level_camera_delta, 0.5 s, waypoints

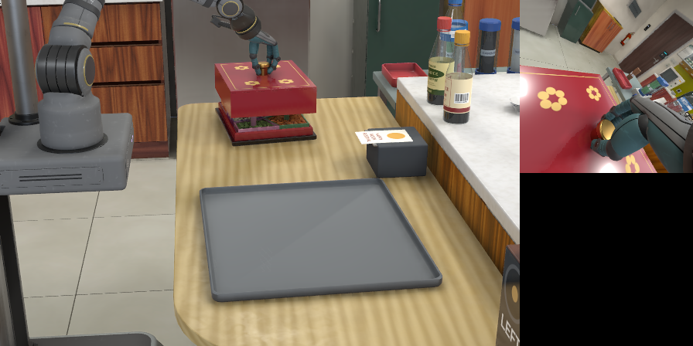R 2 598 2095, 0 100 0, 81 -1 58, 15, tips 13 23 104, 20 52 106, 5 50 105. Base. Camera 745, -1 39 92, 100 1 0

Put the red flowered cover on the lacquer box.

R500505500500500500485t502513497i498491497m501496498 B500500500
